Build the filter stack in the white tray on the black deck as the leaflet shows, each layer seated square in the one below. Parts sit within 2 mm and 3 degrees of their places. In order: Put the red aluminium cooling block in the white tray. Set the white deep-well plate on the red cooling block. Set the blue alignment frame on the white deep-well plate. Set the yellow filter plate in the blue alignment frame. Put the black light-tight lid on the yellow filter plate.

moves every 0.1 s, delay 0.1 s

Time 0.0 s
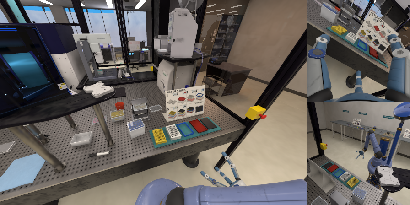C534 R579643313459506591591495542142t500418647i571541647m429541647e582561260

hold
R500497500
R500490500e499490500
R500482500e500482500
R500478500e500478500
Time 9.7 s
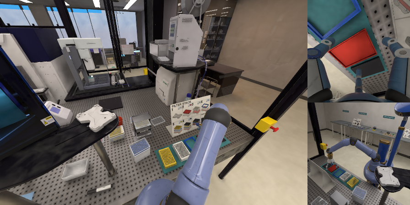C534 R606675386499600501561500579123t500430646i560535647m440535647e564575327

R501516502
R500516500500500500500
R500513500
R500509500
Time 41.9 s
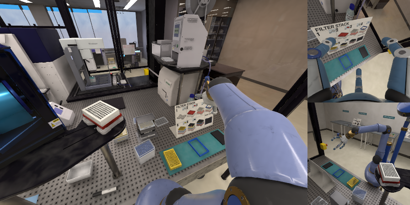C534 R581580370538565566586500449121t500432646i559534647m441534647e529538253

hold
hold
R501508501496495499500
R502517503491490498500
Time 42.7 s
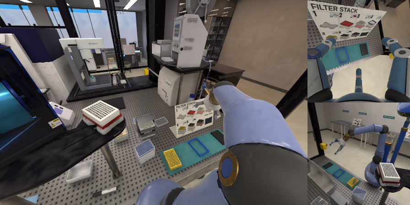C534 R583597372525580555597484480121t500432646i559534647m441534647e532536266

R505548506475473493500
R505547506476472493500
R505551506477471496500
R505558504478470498500
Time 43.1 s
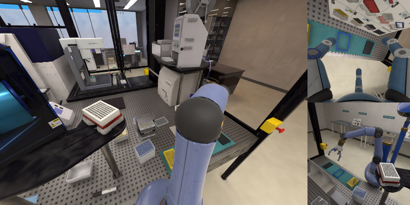C534 R584622374512595527591478535121t500432646i559534647m441534647e521541298

R503560503480470501500
R501561501482471503500
R501561501486475504500
R501559500490479503500
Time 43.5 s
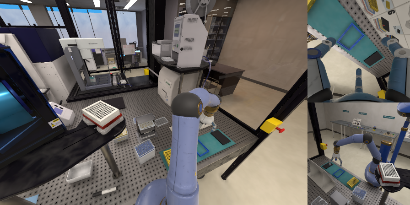C534 R585645375502600507572494569121t500432646i559534647m441534647e527553320

R500555499495485502500
R499549500498491501500
R500540499499495500500
R500529499500497500500
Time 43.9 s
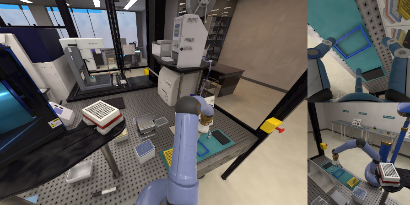C534 R585667375499600501559500581121t500432646i559534647m441534647e532562330

R500519499501498500500
R500511500
hold
R499501500
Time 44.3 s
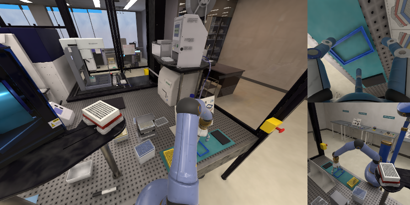C534 R585673374499600502558499582121t500432646i559534647m441534647e534564331

hold
hold
hold
R500504500
R500510500500499500500
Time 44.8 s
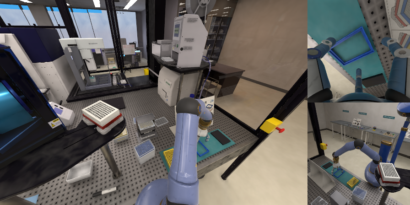C534 R584674375499600502558499582121t500432646i559534647m441534647e534564332

R501515500
R501517500
R499517500e500509508
R499514500
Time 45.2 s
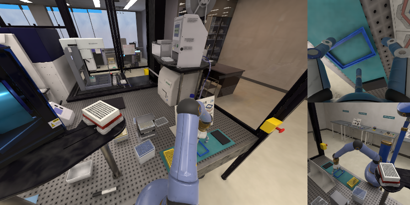C534 R585680375499600502557499582121t500432646i559534647m441534647e535568335

R500510499
R500506499
R500503500
hold
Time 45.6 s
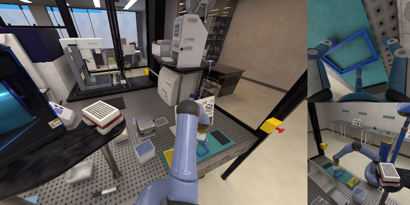C534 R585684375499600502557499582121t500432646i559534647m441534647e536569336

R500500500
Rt500504500i498499500m502499500
R500500500t500510500i493497500m506496500
Rt500513500i490495500m509494500
Rt500509500i490495500m510494500
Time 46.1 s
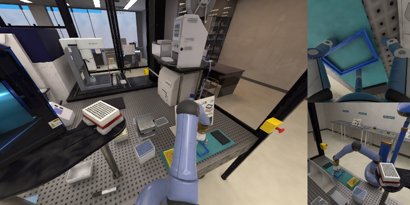C534 R585684375499600502557499582111t500438646i555532647m444532647e536569336

Rt500500501i490494500m499500500
Rt500496500i498498500m504497500
Rt500504501i491495500m512491501
Rt500513500i484491498m521486499
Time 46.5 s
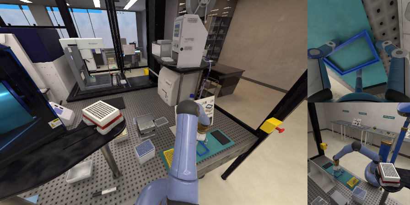C534 R585684375499600502557499582102t500439647i546527647m447531647e536569336

Rt500517500i482490498m520487499
Rt500523498i482489496m524483497
Rt500523498m523483497
Ri484489496
Rt500520499m523482497
R500499500
R500493500t500519499i486489497m521481497
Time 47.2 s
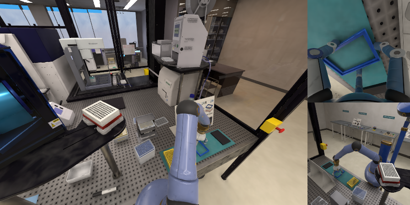C534 R585684375499600502557499582094t500441647i540524646m450531647e535569336

R500486500
R500475500
R499466500t500519499i487489497m519481497
R498456500500499500500
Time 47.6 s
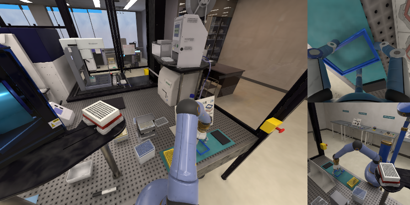C534 R584674374499600503557499582094t500440647i541523646m450530647e533564332

R494450498501498500500t500519499i488489497
R487445495502497500500t500519499m518481497
R480443493502495500500
R476443492503494500500
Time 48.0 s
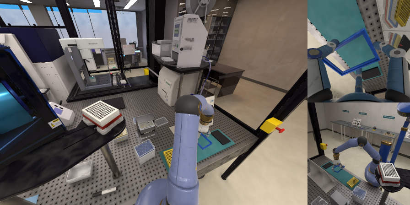C534 R579651373499600506553496585094t500439646i541522646m450529647e528552319

R474443491504493500500
R473443490504493500500i489490498m517482497
R473444490503493500500
R472444491503493501500
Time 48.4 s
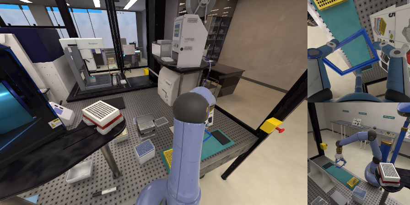C534 R568627368499599512544490589094t500439646i541522646m450529646e523541298

R472445492503493501500
R469445491503493501500i490490498m516481498
R466447492502493501500
R462451493502493502500
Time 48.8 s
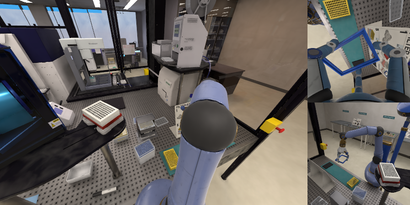C534 R556606365497599517536486592094t500439646i541522646m450528646e525536279

R459454494501493503500
R455455495500493503500
R453458496499494503500
R450460496499494503500
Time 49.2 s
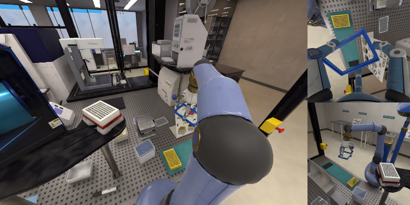C534 R536584362492598518527485595094t500439646i541522646m450528646e527536272

R449462496499493504500
R449462496499493504500i491490498m515481498
R450463496498493504500
R449462496498493504500
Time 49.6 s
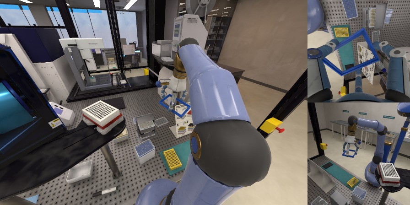C534 R515567360486598515518487598094t500439646i541522646m449528646e524536275

R451463497499494503500
R455467497499495503500
R461472498499495503500i492489498m515482498
R471479498499496503500
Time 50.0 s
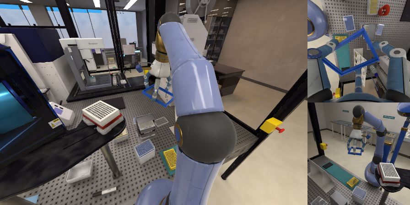C534 R498554358483598513512489599094t500439646i541522646m449528646e518537284

R480486499499497502500
R489493500
R495498501
hold
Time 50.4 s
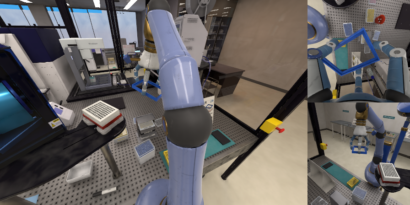C534 R490549358481597512508490599094t500439646i541521646m450528646e515538288

hold
hold
B500506500
B499515500
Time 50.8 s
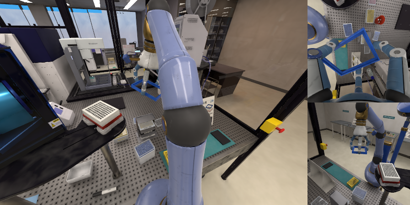C534 R490549358480597512508490599094t500439646i541521646m450528646e514538288

B499525500
B499533500
B498538500
B498542500
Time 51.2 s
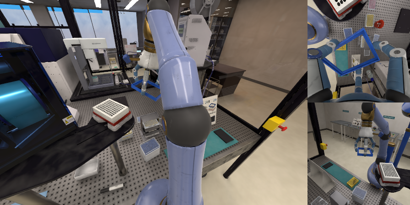C534 R490549358480597512508490599094t500439646i541521646m450528646e517538289

B498542500
B498540499
R501500500 B498534499
B499527500
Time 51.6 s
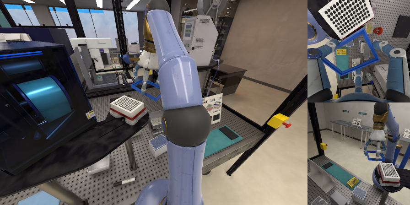C534 R490549358480597512508490599094t500439646i541521646m450528646e517538289

B499517500
B500507500
hold
hold
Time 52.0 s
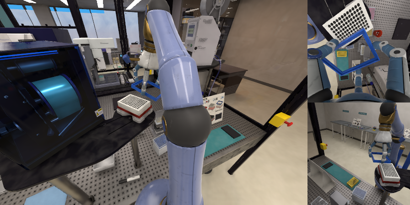C534 R490549358480597512508490599094t500439646i541521646m450528646e515538288

hold
hold
hold
R490502497499500499500
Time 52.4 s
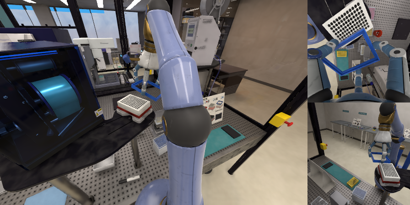C534 R490549358480597512508490599094t500439646i541521646m450528646e515538288

R480505493
R478505492499500498500
R483503494
R490502497499500499500
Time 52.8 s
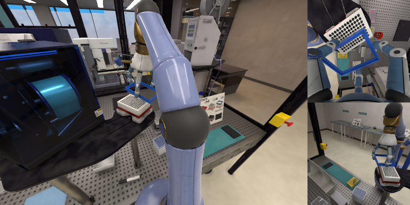C534 R482551355483598510508491599094t500439646i541521646m450528646e513538287

R494501498
hold
hold
R500500500
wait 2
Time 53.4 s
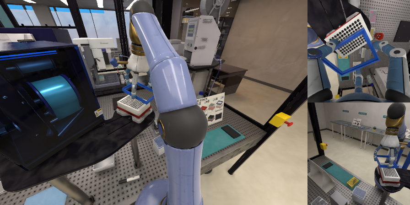C534 R481551354483598510508492599094t500439646i541521646m450528646e513538287

R496502499499500500500
R492506497499500499500
R487509496499500498500
R485510495498500497500m514483498
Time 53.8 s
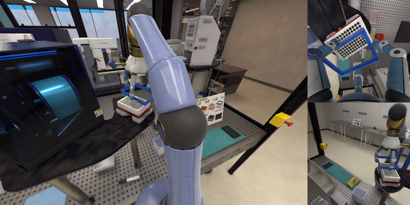C534 R477554353485598509508493599094t500439646i541521646m450528646e512538286

R485510496498500497500
R485511497498500497500
R490511497497500496500
R494510499496500494500
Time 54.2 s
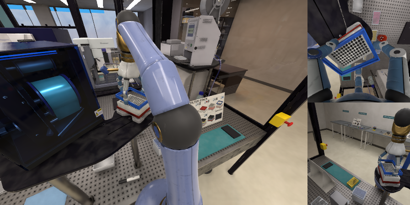C534 R472558352490599505508496600094t500439646i541521646m450528646e510539288

R498507500496500495500
R500505500497500496500
R501502500
hold
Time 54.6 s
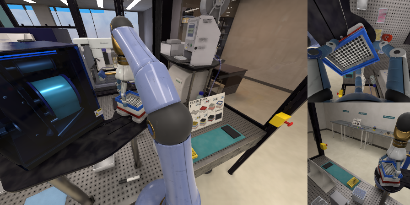C534 R471561352496600501508499600094t500439646i541521646m450528646e507540290

hold
R500501500
R500503500499500499500
R500505500
R499506501499500499500
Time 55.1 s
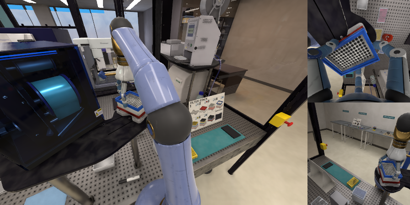C534 R471562352497600500508500600094t500439646i541521646m450528646e507540290

R500505500
R500505500
R500505499
R500504500
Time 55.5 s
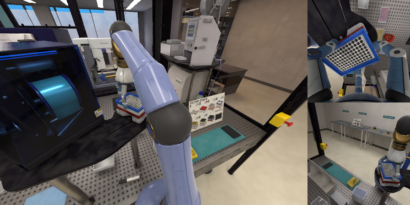C534 R471564352498600500508500600094t500439646i541521646m450528646e507540290

R500500500500500500500
hold
hold
hold
